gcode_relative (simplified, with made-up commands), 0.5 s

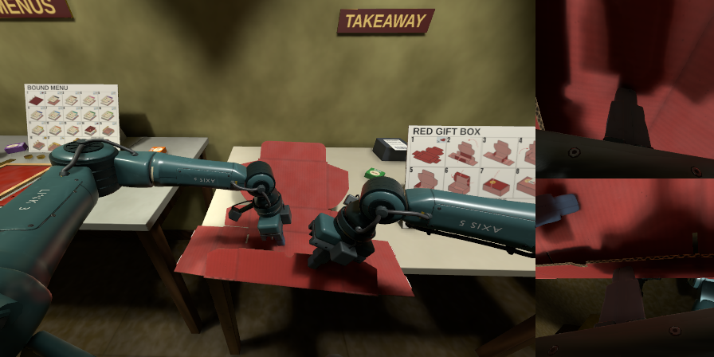R 391 2 58, -4 39 -92, 16 -91 -39, 0. L 458 93 17, 8 -24 -97, 98 17 4, 0. Base. Head 17 34. Camera 113 26 453, 80 24 -56, 29 -96 0

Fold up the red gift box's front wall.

T1 G91 G1 X-7.9 Y-1.3 Z3.2 A-3.2 B-4.3 C-0.8 S0.0
